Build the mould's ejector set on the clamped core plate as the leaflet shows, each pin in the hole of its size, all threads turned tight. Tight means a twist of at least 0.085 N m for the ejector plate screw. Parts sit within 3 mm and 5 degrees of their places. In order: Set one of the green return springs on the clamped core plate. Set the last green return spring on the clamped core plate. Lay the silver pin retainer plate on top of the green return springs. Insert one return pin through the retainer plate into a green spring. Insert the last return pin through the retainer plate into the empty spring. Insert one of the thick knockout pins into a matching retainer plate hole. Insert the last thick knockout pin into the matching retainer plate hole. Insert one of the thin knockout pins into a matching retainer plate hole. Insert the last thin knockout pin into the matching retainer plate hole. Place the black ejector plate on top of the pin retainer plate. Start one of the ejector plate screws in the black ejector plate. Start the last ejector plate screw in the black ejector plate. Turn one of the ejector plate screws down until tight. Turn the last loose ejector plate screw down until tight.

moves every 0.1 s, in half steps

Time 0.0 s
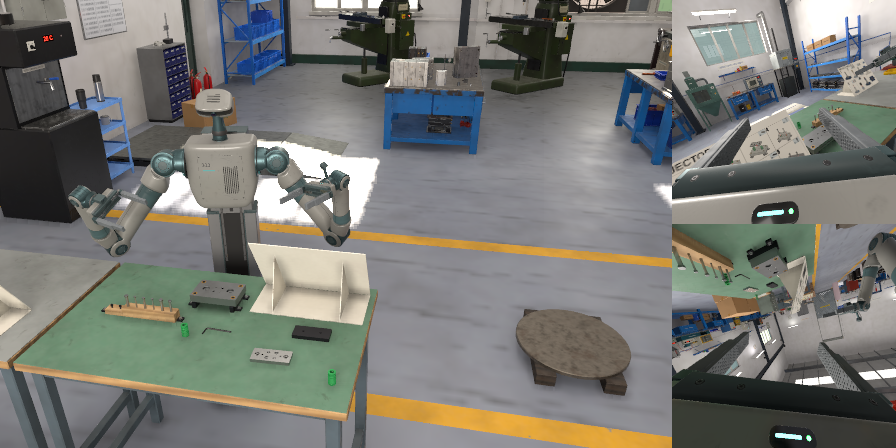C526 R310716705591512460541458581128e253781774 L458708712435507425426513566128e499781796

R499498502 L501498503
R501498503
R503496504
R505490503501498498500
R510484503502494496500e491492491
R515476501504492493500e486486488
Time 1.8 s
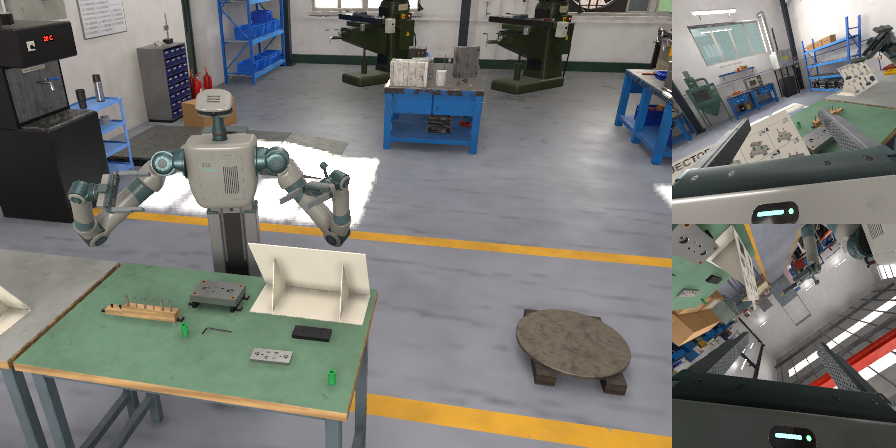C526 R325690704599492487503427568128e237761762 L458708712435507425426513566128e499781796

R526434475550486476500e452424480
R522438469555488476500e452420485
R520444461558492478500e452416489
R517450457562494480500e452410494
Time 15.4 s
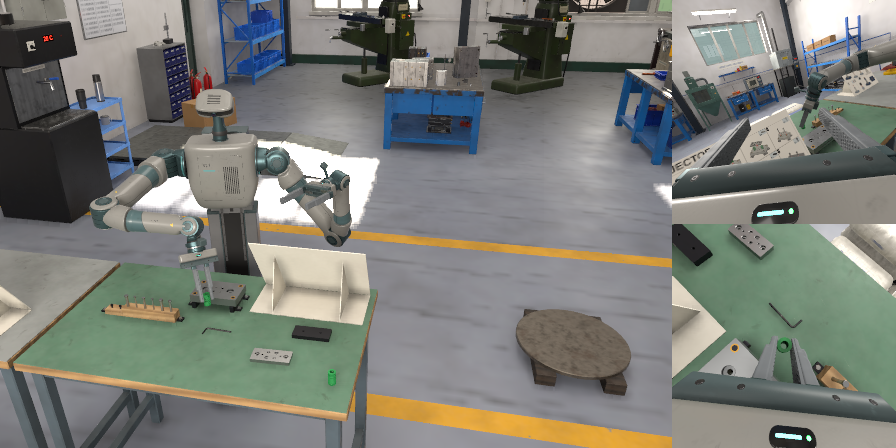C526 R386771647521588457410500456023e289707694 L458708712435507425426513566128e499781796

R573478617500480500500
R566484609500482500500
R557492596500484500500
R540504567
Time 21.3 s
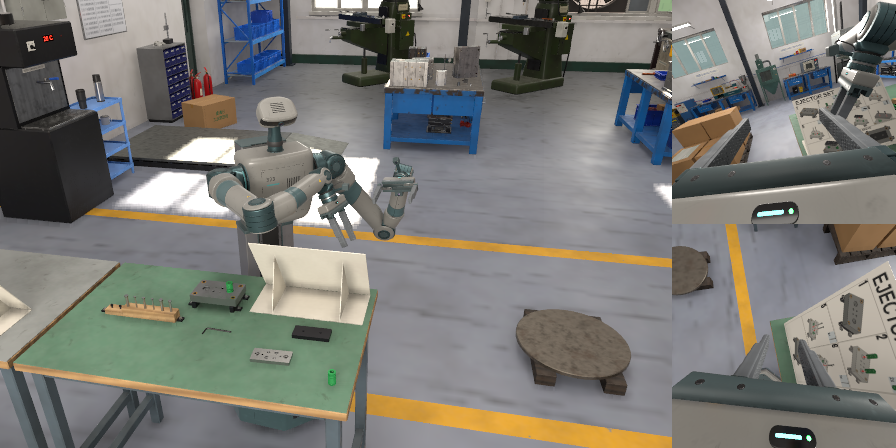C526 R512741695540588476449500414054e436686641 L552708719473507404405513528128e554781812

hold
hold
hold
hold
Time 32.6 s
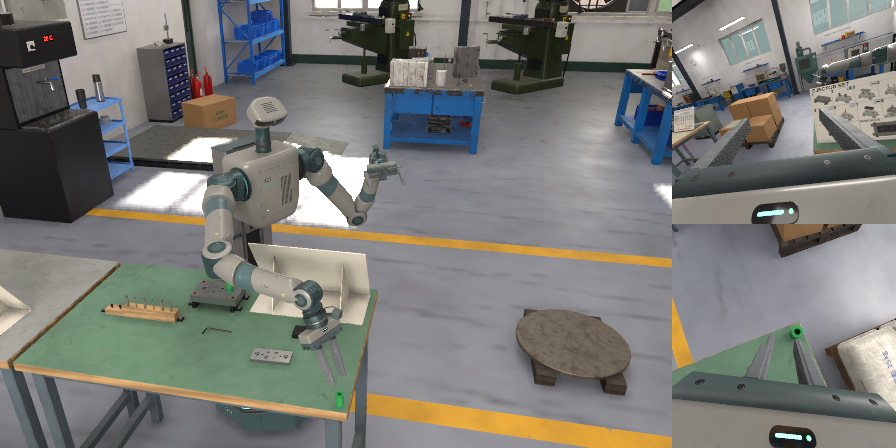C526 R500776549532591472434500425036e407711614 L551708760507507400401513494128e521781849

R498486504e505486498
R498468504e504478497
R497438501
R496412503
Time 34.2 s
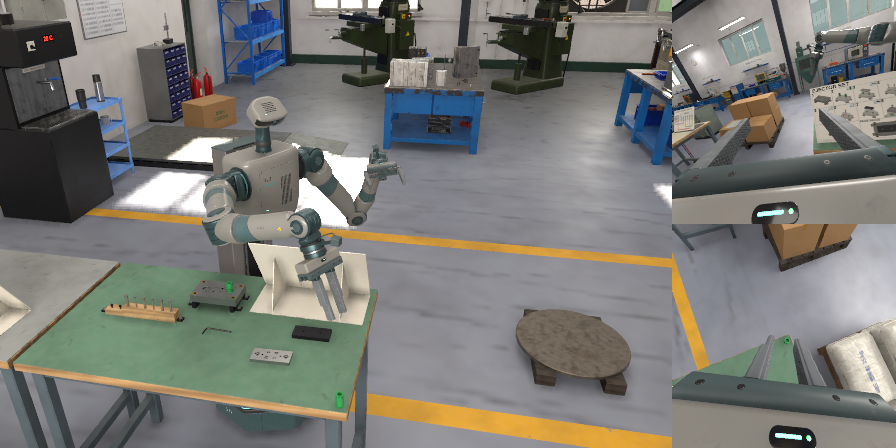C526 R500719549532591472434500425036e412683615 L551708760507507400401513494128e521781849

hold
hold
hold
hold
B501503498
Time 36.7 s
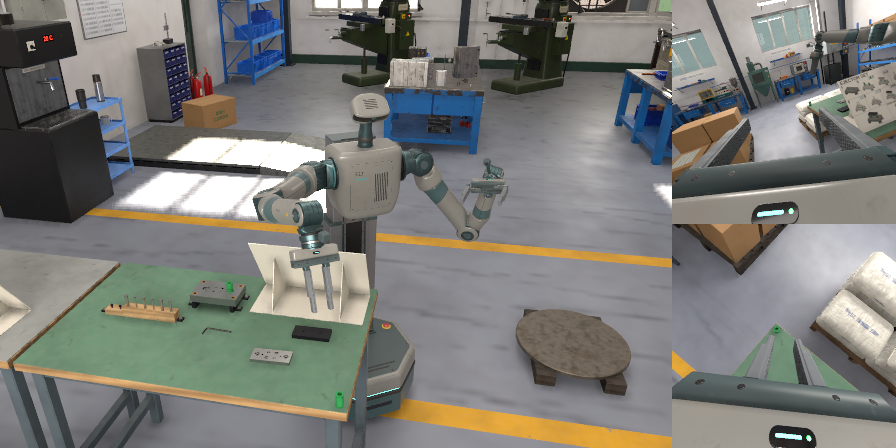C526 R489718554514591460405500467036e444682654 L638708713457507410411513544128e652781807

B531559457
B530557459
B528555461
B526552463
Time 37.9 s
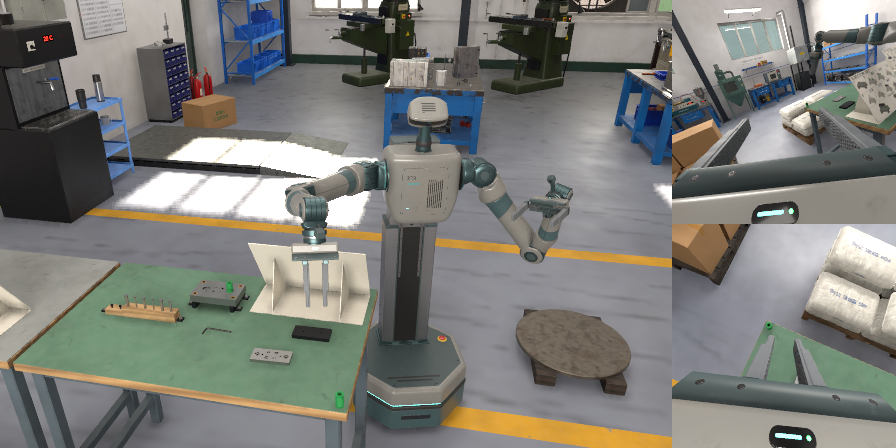C526 R485718559502591458400500494036e469682668 L671708673435507425426513566128e712781757

B504507495
B503503498
B505506498
B510512495
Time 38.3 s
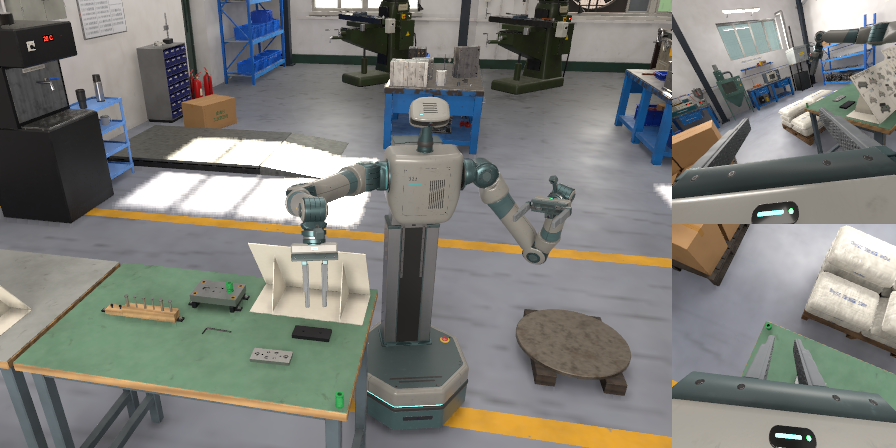C526 R485718559502590458400500494036e471682668 L671707671434507425426513566128e714781754

B517520491
B524527488
B529533486
B533538483
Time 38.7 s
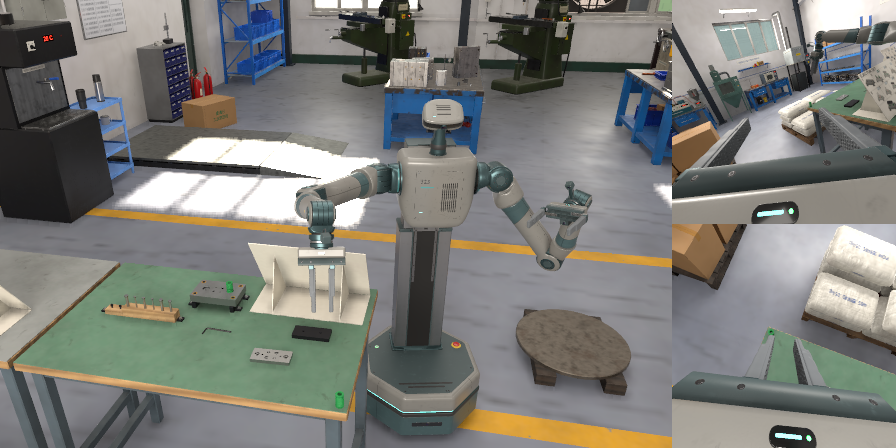C526 R491719552501591458400500498036e479682662 L681708656431507428429513569128e725781741

B537542481
B541545479
B543548478
B545550477
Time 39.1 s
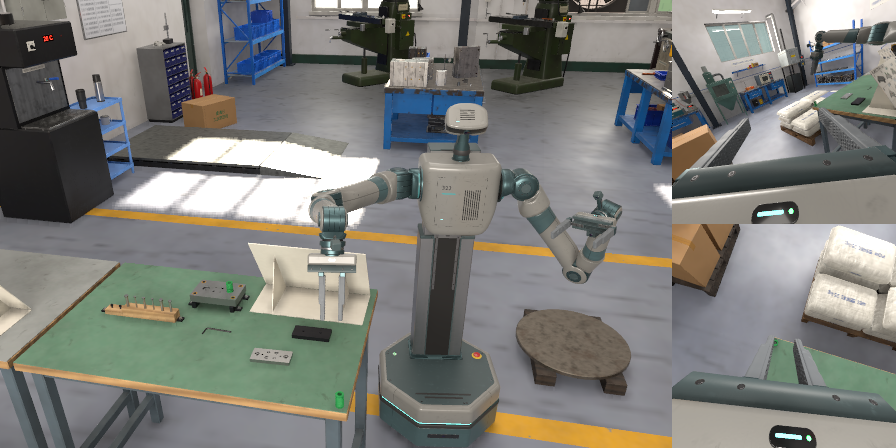C526 R497719542498591458400500505036e493682653 L694708633427507433434513574128e743781715

B546551477
B545551478
B544549478
B542547479
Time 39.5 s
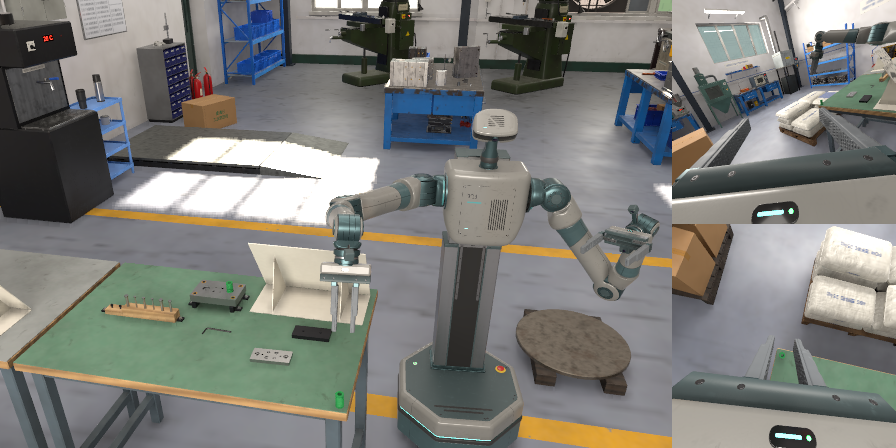C526 R504718531495591458401500511036e507682641 L706708611423507437438513578128e761781686

B539544480
B535540482
B531534484
B526529487
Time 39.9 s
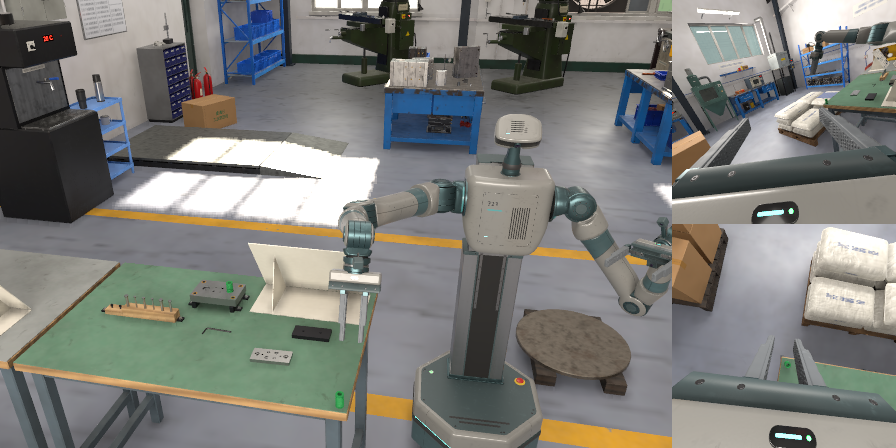C526 R509718521493591458401500517036e518682631 L715708589419507442443513581128e774781662

B520523490
B514517493
B508509496
hold
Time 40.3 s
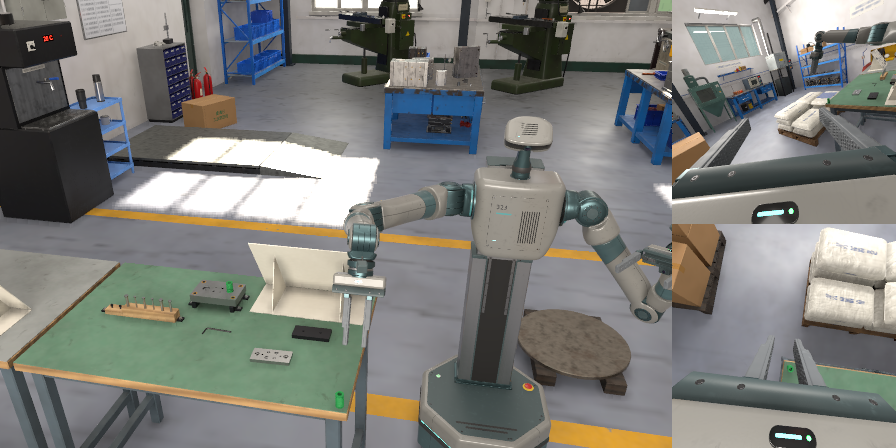C526 R511718517492591459402500519036e522682627 L719708580418507444445513582128e780781651

hold
hold
hold
hold
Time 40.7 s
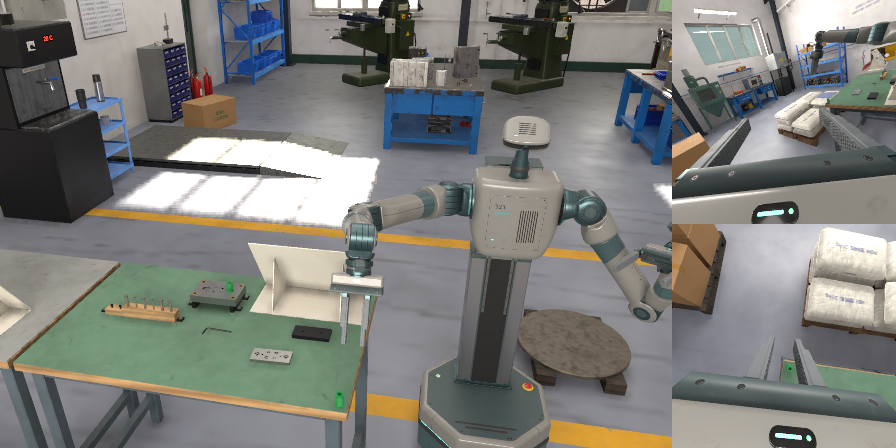C526 R510718518492591458402500519036e523682627 L718708581418507443445513582128e779781651

hold
hold
hold
R499504506500504500500
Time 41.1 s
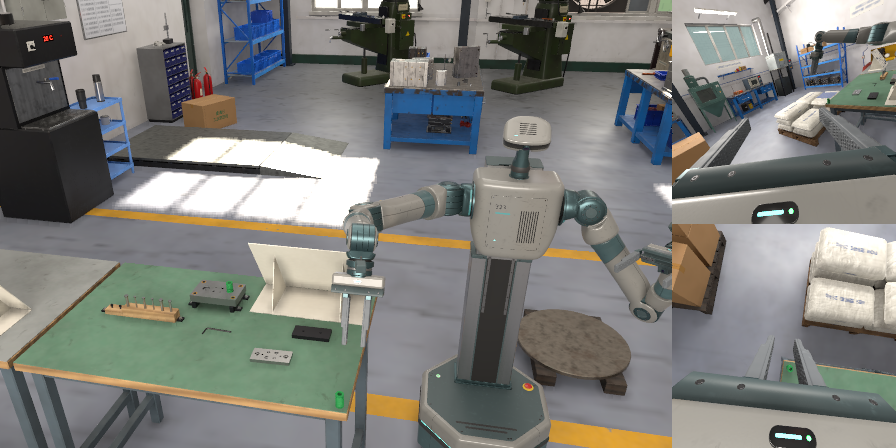C526 R510718517492591458402500519036e523682627 L718708580418507443445513582128e779781651

R499512506500510500500
R496528512500522500500
R492542516500534500500
R487560525500550500500
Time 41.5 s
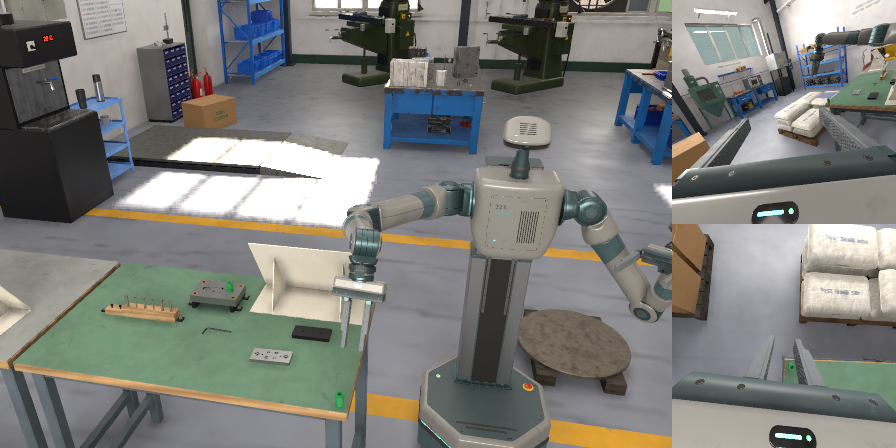C526 R509723519486591460405500532036e521684628 L718708580418507443445513582128e779781651

R485578530500562500500
R481596537500576500500
R480610544498586499500e498542495
R478616547498594499500
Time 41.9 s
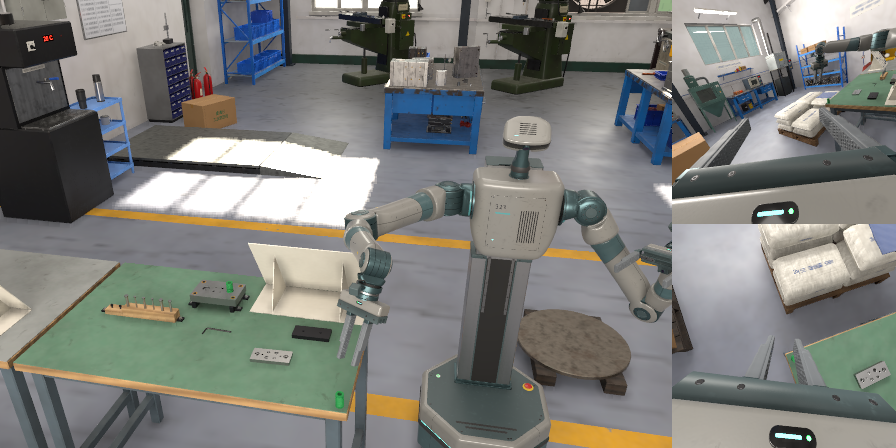C526 R506737523473591468423500563036e519691629 L718708580418507443445513582128e779781651

R479620550500596500500
R481622551500598500500
R483620552500596500500
R485612548500590500500
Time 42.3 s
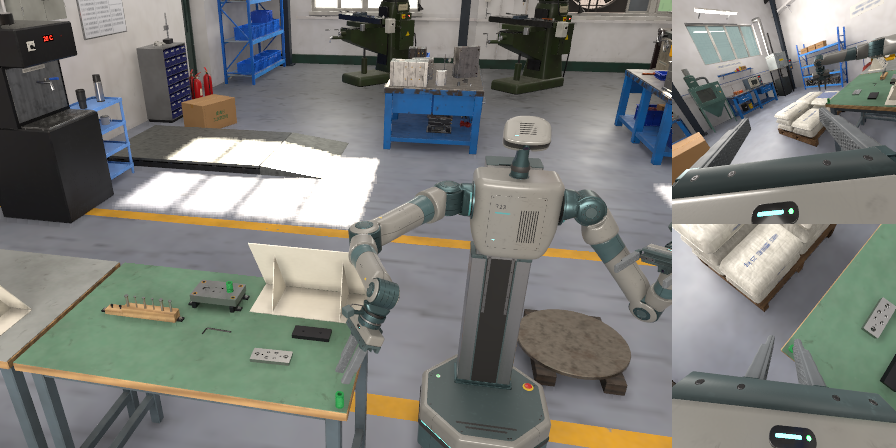C526 R503759532460591489473500596036e522699626 L718708580418507443445513582128e779781651

R488600546500582500500
R492584538500570500500
R494568533500556500500
R497548523500540500500
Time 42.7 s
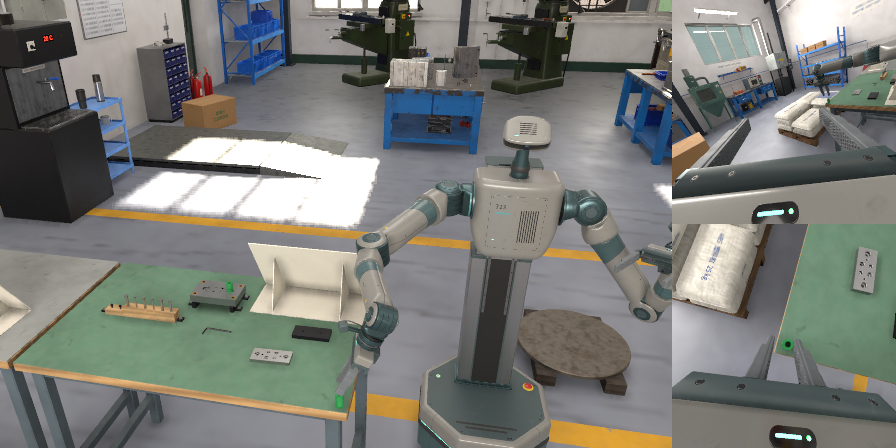C526 R501773538458591505511500599036e528707620 L718708580418507443445513582128e779781651

R498532517499526502500
R499516511499514502500
hold
hold
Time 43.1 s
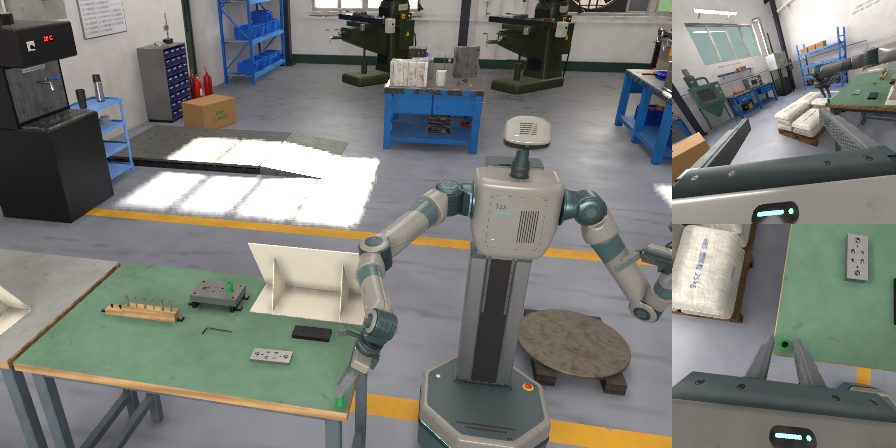C526 R501776539458591508520500598036e530709619 L718708580418507443445513582128e779781651

hold
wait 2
R498510504
R496524507e504508497
R496538507501500498500e508514497
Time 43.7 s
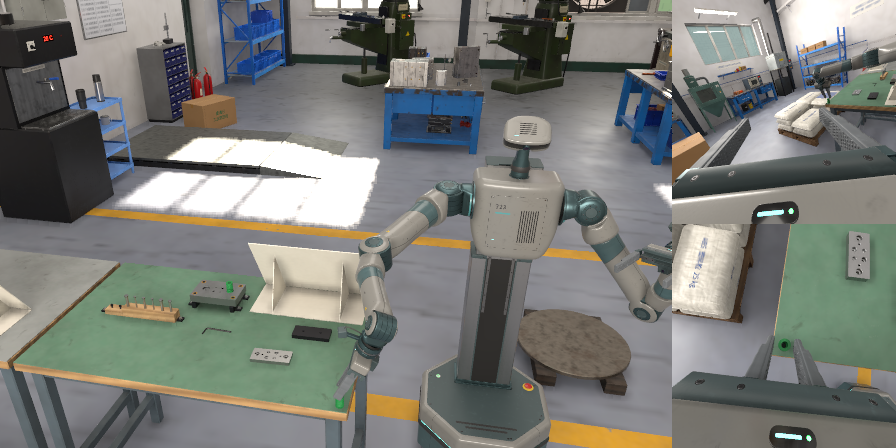C526 R500779540458591508520500598036e530710619 L718708580418507443445513582128e779781651

R496544507e510516494
R500540504e513520493
R501530503
R501520503
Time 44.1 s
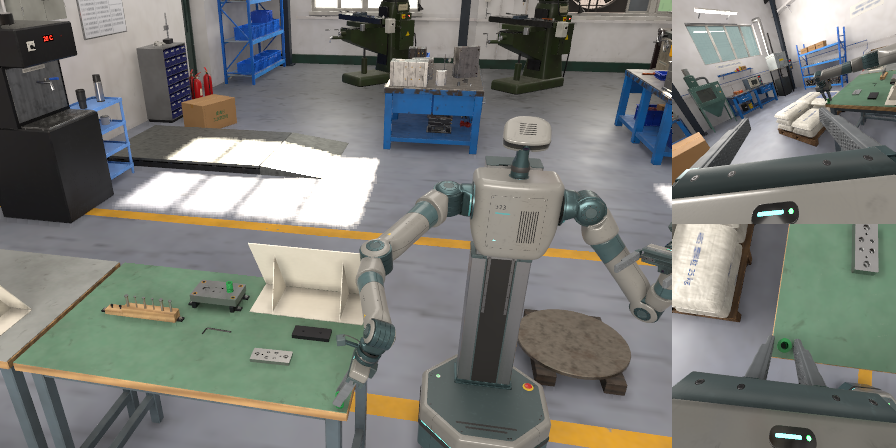C526 R500785540459591509520499598036e531713619 L718708580418507443445513582128e779781651

R501512503
hold
hold
hold
R501498503498500499464
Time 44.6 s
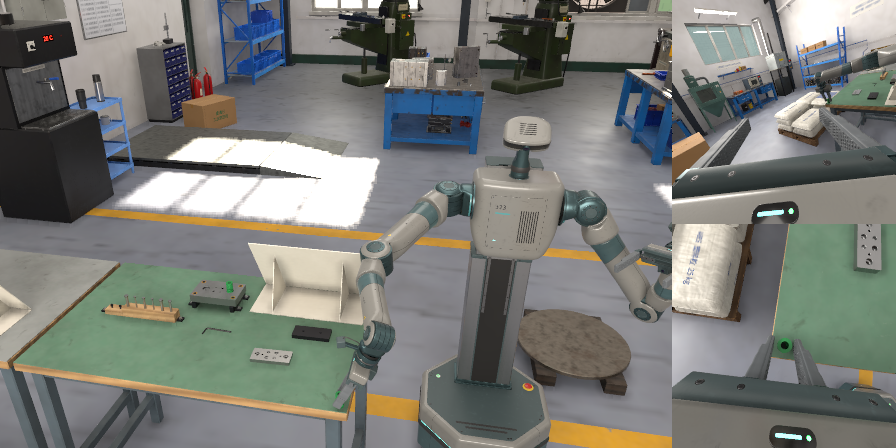C526 R500786540459591509520499598036e531714619 L718708580418507443445513582128e780781651

hold
hold
hold
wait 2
R501486503
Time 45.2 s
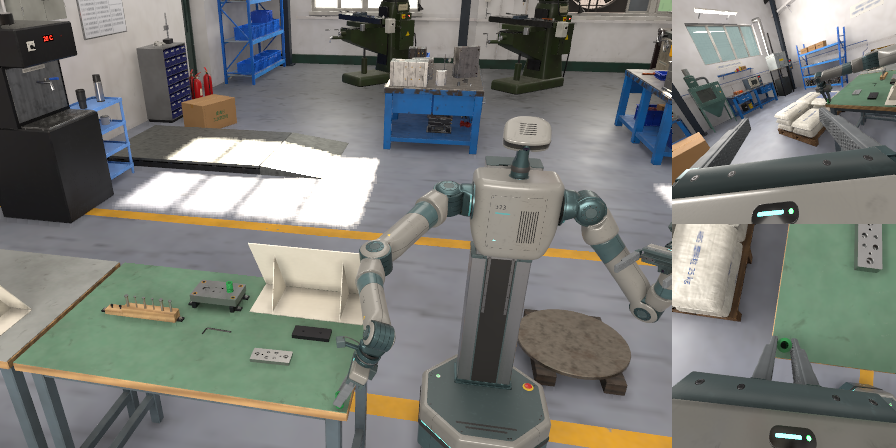C526 R500786540459591508520500598024e531714619 L718708580418507443445513582128e779781651

R499470502
R499438502
R501412503
R500388504
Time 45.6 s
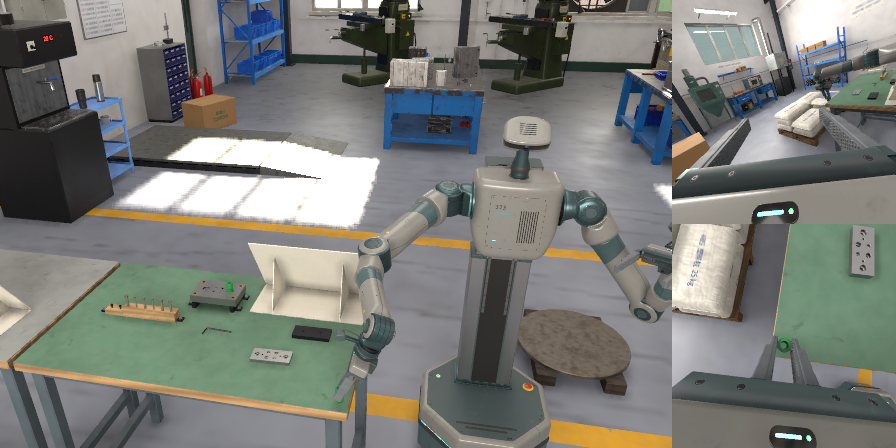C526 R500781540459591508520500598024e530710620 L718708580418507443445513582128e779781651

R501374503e497436492
R501368503e501434494
R501364503e505430489 Le495498502
R501364503e510430489
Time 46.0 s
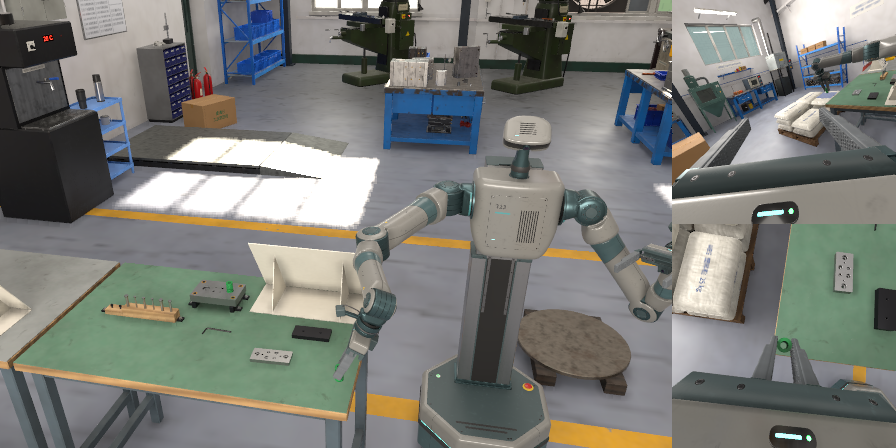C526 R500761540460591508520500598024e528700620 L718708580418507443445513582128e779781652

R500364504e513430488
R501364503e520428483
R501366503
R501370503
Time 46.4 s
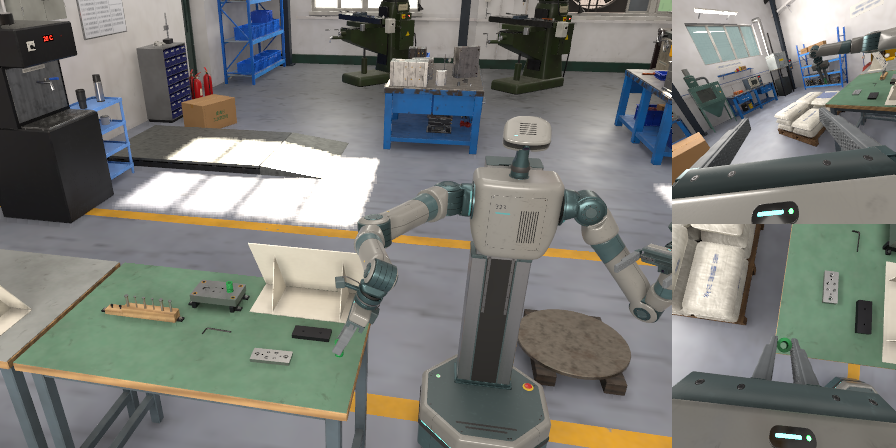C526 R500740540460591508520500598024e530688619 L718708580418507443445513582128e779781651

R500382504
R500406504
R500432504
R501462503
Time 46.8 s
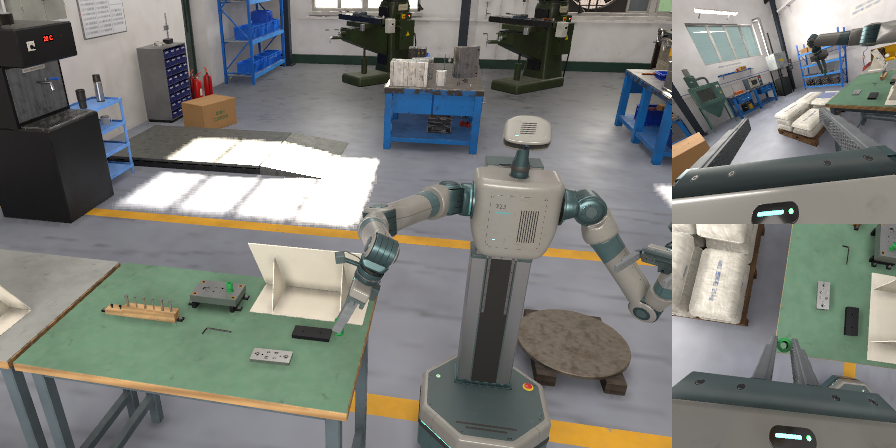C526 R500721540460591508520500598024e533680617 L718708580418507443445513582128e779781651

R500480504
hold
hold
hold
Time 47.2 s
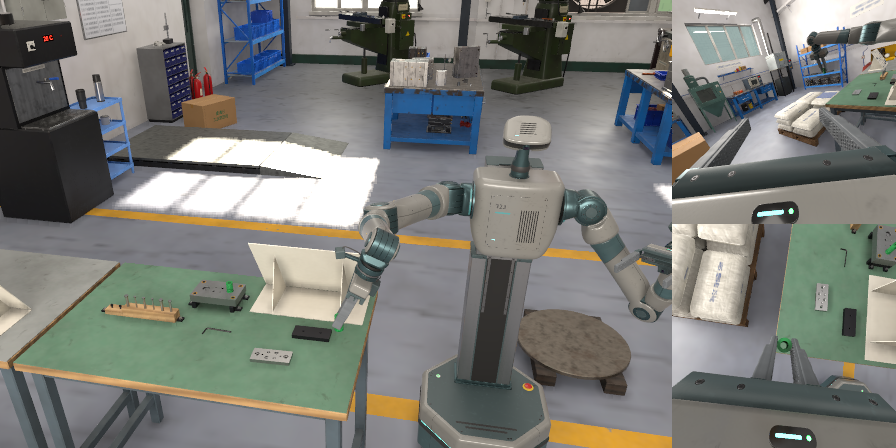C526 R500718540459591508520500598024e534678617 L718708580418507443445513582128e779781651

R501498503
hold
B499498500
B494494501
B488487502
B482479503
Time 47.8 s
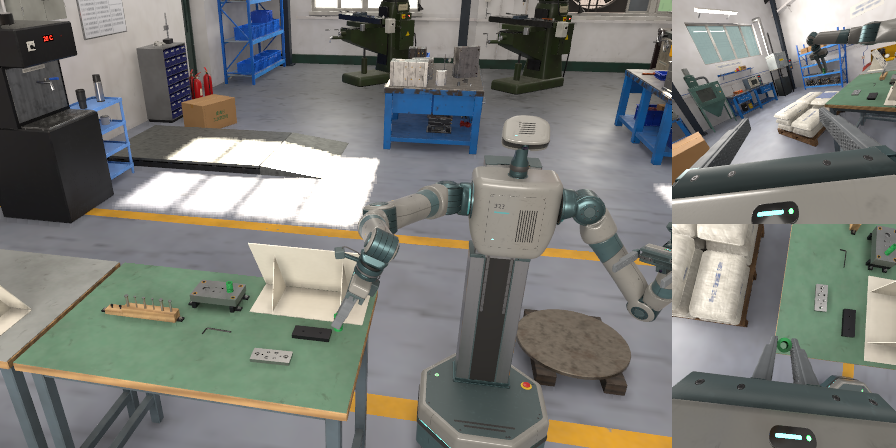C526 R499719542459591509520500598024e532678620 L717708583418507443444512582128e777781655

B476473504
B471467505
B466462506
B463457507
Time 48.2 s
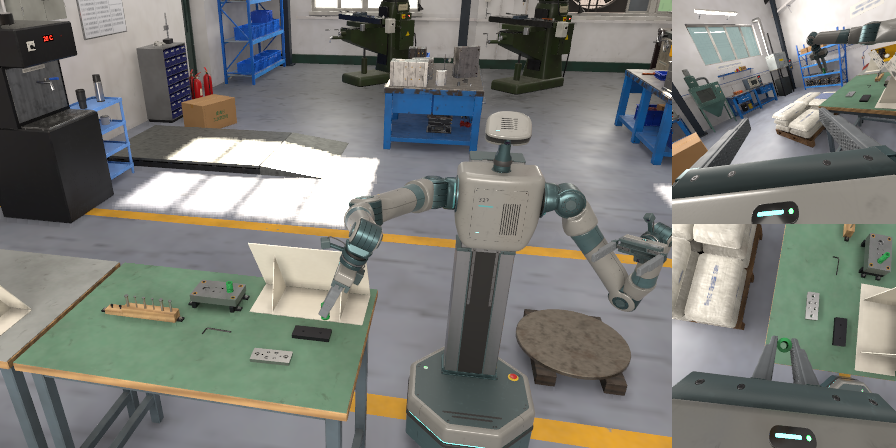C526 R491718553459591508518500598024e521678633 L708708597419507442443513581128e766781671

B460454507
B457451507
B455449507
B455448508
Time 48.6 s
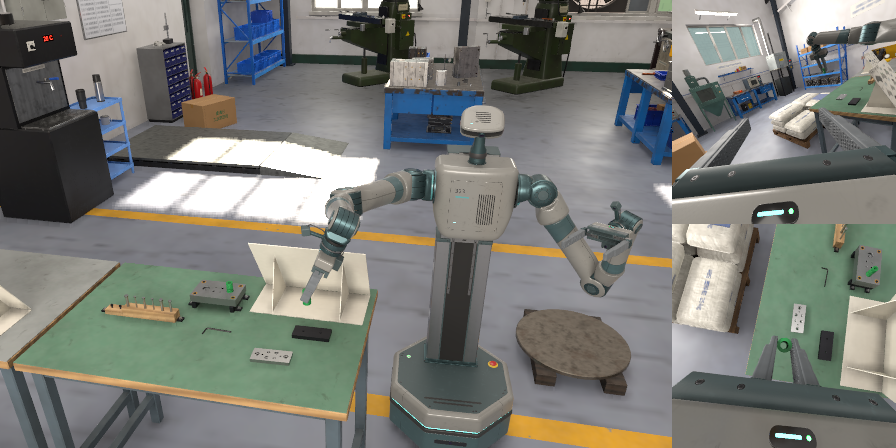C526 R475718573459591507516500599024e505678651 L691708622420507440441513580128e749781696

B455449508
B456450507
B458452507
B461456507
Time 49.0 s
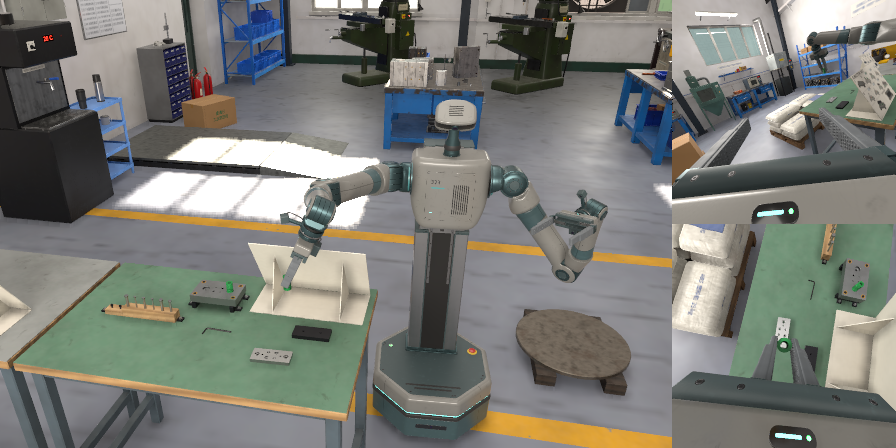C526 R459718592459591505514500599024e488678671 L675708646422507438439513579128e731781721

B465460506
B469464505
B474470504
B479477503
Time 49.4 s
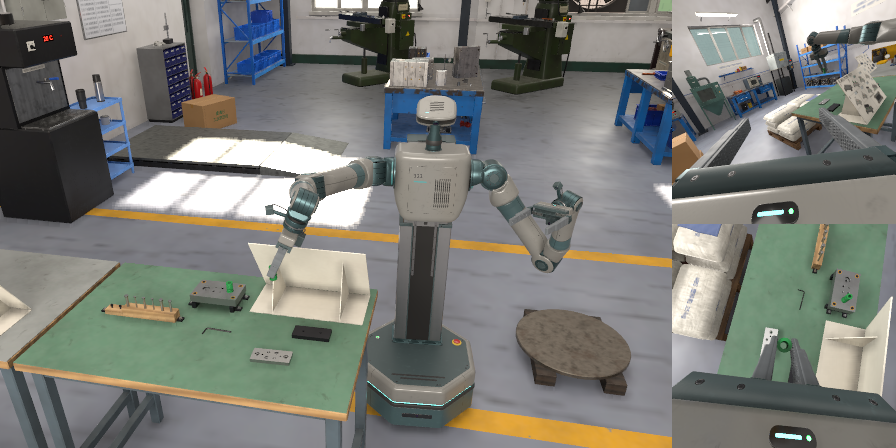C526 R448719605459591505512500599024e476678684 L662707663423507437438513577128e718781738

B485483503
B491490502
R504496500501500503500 B497496501
B500495500
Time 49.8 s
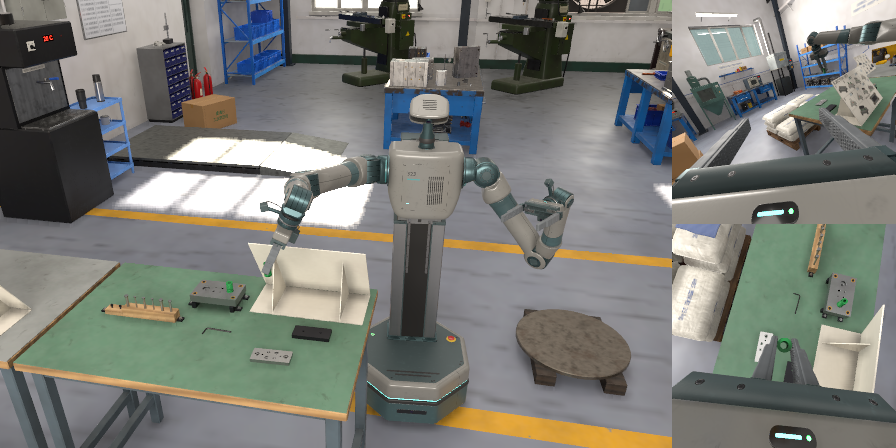C526 R444719609459591505511500599024e472678688 L658707668423507437438513577128e713781744

B501487501
R497498505 B500478502
B500470503
B500463503
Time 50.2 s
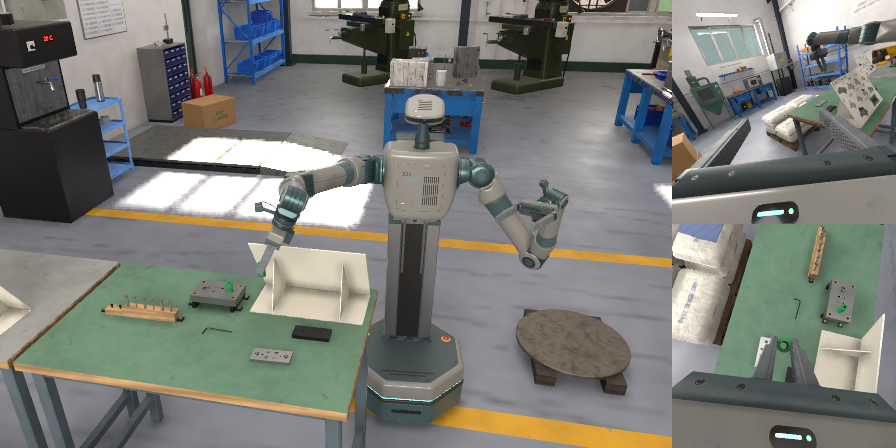C526 R438718609458590505511500599024e464678689 L651708669423507436437513577128e705781745

B501456504
B501450505
B501445505
B501440505
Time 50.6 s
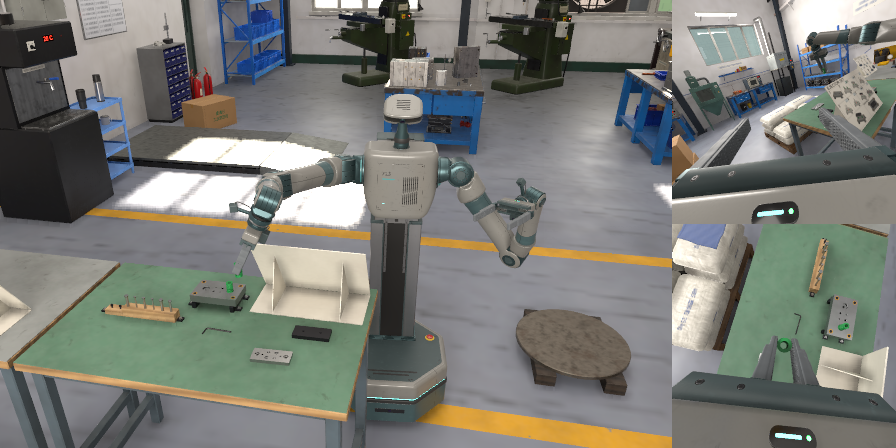C526 R419718608458591504509500600024e444678688 L631708671424507435436513576128e684781748

B501436506
B501433506
B501431506
B502430506
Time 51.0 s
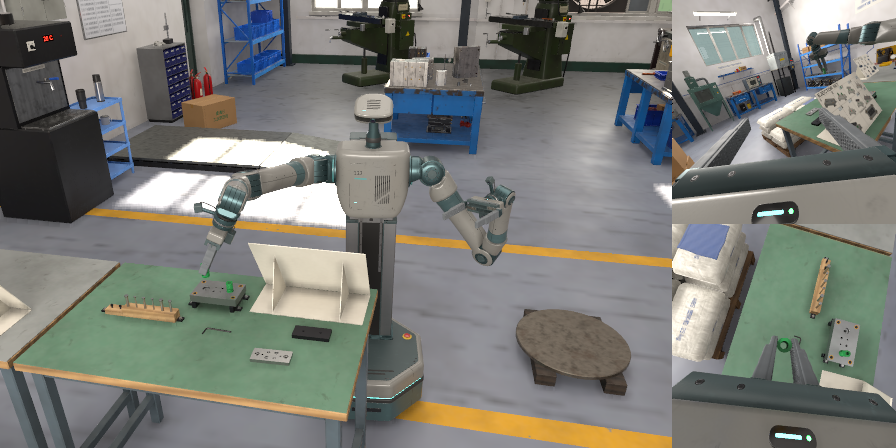C526 R392718608458591503508500600024e416678688 L604708675425507434435513575128e656781753

B502430507
B501431507
B501433506
B501436505
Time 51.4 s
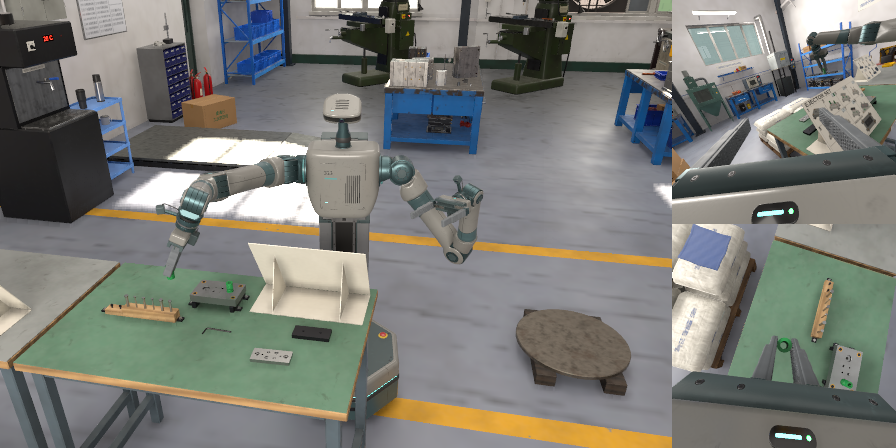C526 R365719606458591503506500600024e388678687 L576708677427507432433513574128e626781756

B501440505
B501444505
B501449505
B500456504
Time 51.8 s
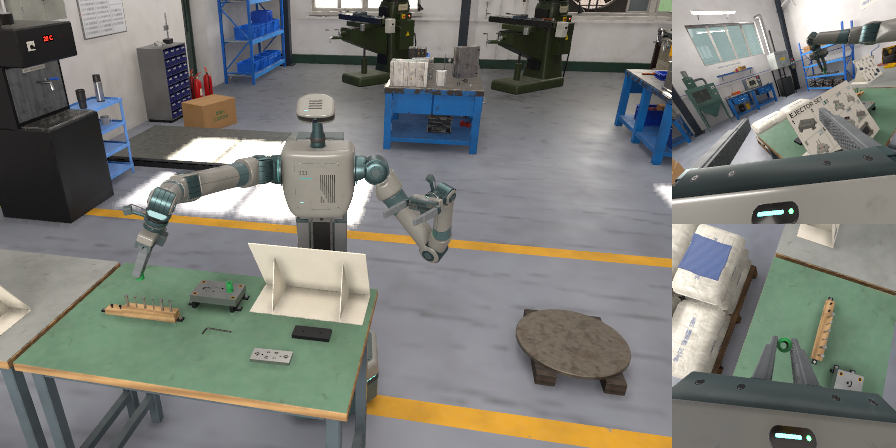C526 R343719605458591502504500600024e365678686 L552708679428507431432513572128e602781759

B500463504
B501470503
B501478502
B500486501
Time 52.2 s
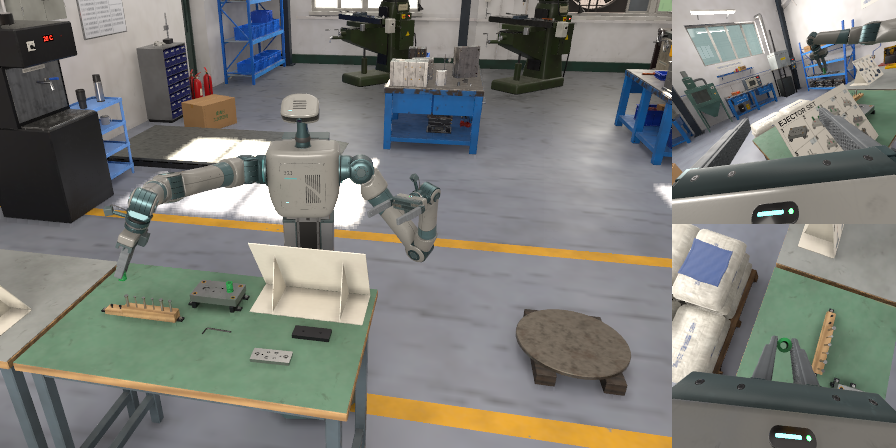C526 R331719604458591501503500600024e352678685 L539708680428507431432513572128e588781760

hold
hold
hold
hold
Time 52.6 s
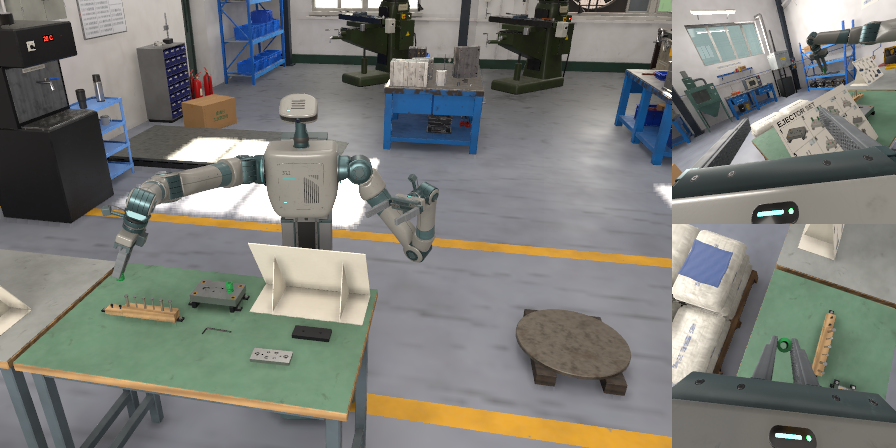C526 R331718604458591501503500600024e351678685 L539708680428507431432513572128e587781760

hold
hold
hold
hold
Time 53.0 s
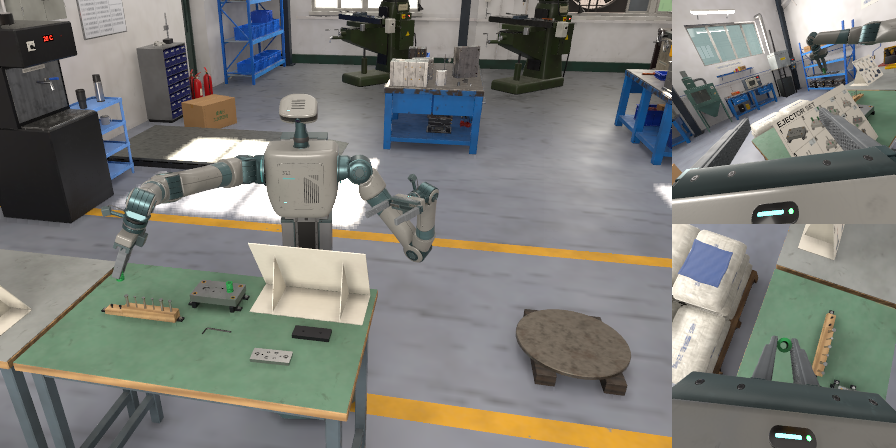C526 R330718603458591502503500600024e351678685 L538708680428507431432513572128e587781760

hold
R503500508500496500500
R506506514500490500500
R512514524500478500500
